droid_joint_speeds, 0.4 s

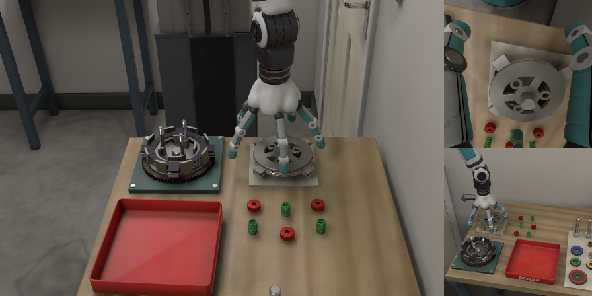R joints -25 41 118 0 20 -22, 460 191 903, 0 0 -100, 68 73 0, 158, tips 0 -96 143, 91 -29 144, 57 78 143, -56 77 143, -91 -30 144. Torso joints 816. Base. Camera 1372 173 1562, -80 -8 -59, -7 100 -5

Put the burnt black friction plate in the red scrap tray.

[0.14, -0.34, 0.15, 0.00, 0.18, -0.57, 0.00, 0.000, 0.000, 0.000, 0.000, 0.000, 0.000, 0.000, 0.000, 0.000, -0.001, 0.003, -0.001, -0.002, -0.001, -0.003, 0.000, 0.000, 0.000, 0.000]
